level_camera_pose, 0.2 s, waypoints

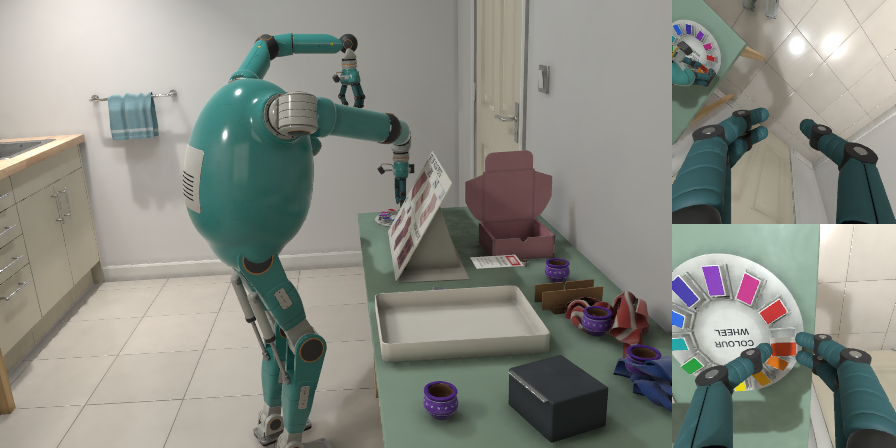R 195 612 2150, -2 100 0, -1 0 100, 25, tips 0 -21 145, 12 20 146, -12 20 146. L 39 301 2387, 0 100 0, -66 0 75, 34, tips 0 26 145, 12 -25 147, -12 -25 147. Base. Camera 660, -2 30 95, 100 7 0
R549653787498600500499500600025t500500500i500500500m500500500 L510575847500600500434500575034t500500500i500500500m500500500 B500500500

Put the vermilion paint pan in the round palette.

R548655787499600500499500600010t500511496i500492497m500491497 L510575847500600500434500575035i500499500
